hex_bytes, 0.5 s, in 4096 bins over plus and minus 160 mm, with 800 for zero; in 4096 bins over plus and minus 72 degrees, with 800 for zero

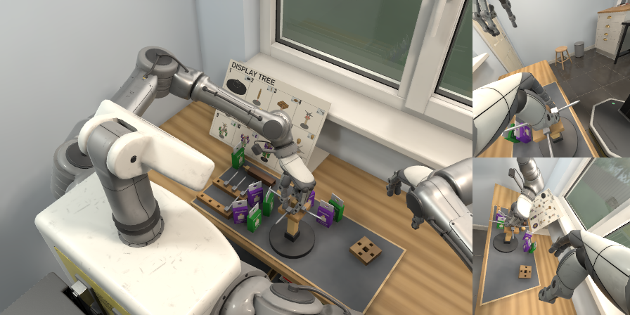R 345 839 635, 0 100 0, -19 0 98, 81, tips 11 2 134, 26 100 135, 7 100 135, -11 44 71. L 103 998 764, -20 94 -26, -78 0 63, 4, tips 16 -36 134, 17 -63 136, 7 -49 68, -11 -46 60. Base. Camera 1192, -3 72 69, 100 5 0

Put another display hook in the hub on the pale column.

80080080080080080036480080080080080080080080080080080080082A80177F800800800E647EF83F8017F27B5804800800800800800800800800800
